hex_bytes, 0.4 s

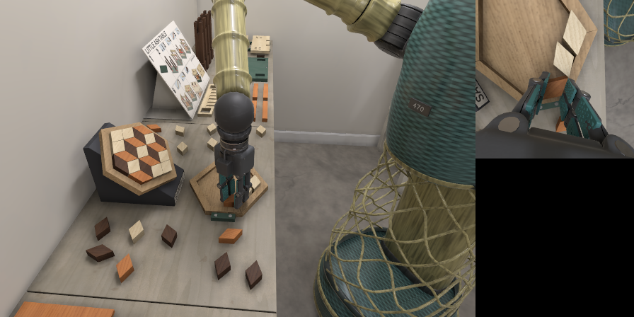R -6 541 598, 0 100 -1, 82 -1 -57, 30. Base. Camera 584, 0 58 81, 100 0 0

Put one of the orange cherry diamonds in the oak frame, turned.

80081C83480080080098D800800800
